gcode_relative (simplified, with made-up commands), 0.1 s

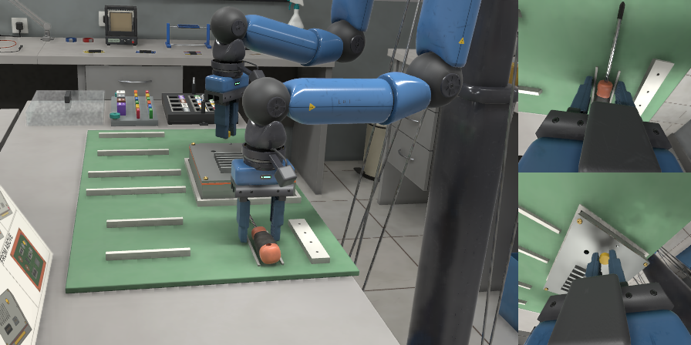R 419 -77 956, 0 0 -100, -71 -70 1, 18. L 419 289 887, 0 0 -100, -100 1 0, 44. Base. Camera 641 1238 1342, -21 -92 -34, -98 21 5

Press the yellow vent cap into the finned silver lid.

T1 G91 G1 X7.2 Y5.4 Z-4.3 A0.0 B0.0 C0.0 S0.0
